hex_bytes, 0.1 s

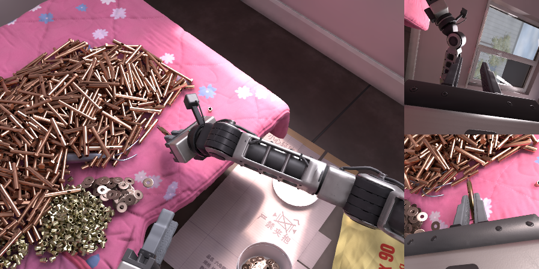R -36 924 611, -49 71 50, 72 2 69, 10. L -31 739 321, 39 -9 91, -11 -99 -5, 36. Camera 972, 3 83 56, 100 -3 0

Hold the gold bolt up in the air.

83678172C86C7E2829FFF800800800800800800AC6
